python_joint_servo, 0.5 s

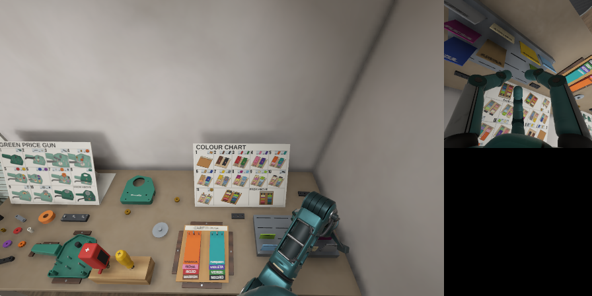R joints 96 26 95 -14 -91 -135, 37 -485 158, 25 -7 -97, 76 63 14, 29, tips 0 -22 153, 20 11 153, -20 11 153. Torso joints 801. Base. Head -55 43. Camera 78 -68 841, 42 -60 -68, -82 -58 0
arm.servo_j([1.680, 0.461, 1.657, -0.251, -1.582, -2.354])
arm.gripper.move(0.029)
arm.move_thumb(0.000, -0.022, 0.153)
arm.move_index(0.020, 0.011, 0.153)
arm.move_middle(-0.020, 0.011, 0.153)
torso.move(0.801)
base.move(0.000, 0.000, 0.000)
head.move(-0.955, 0.750)

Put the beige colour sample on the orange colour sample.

arm.servo_j([1.569, 0.426, 1.562, -0.493, -1.159, -2.687])
arm.gripper.move(0.028)
arm.move_thumb(0.000, -0.023, 0.153)
arm.move_index(0.021, 0.011, 0.153)
arm.move_middle(-0.020, 0.012, 0.153)
head.move(-0.953, 0.750)
